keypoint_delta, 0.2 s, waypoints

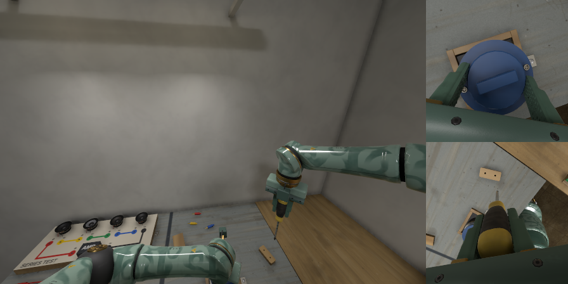R 235 392 379, 2 100 2, 81 0 -58, 29. L 41 601 311, 13 92 36, 93 1 -36, 71. Base. Camera 687, 0 35 94, 100 0 0

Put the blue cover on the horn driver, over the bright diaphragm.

R500500500523499483476499517 L500502500491500504509501497 B500500500
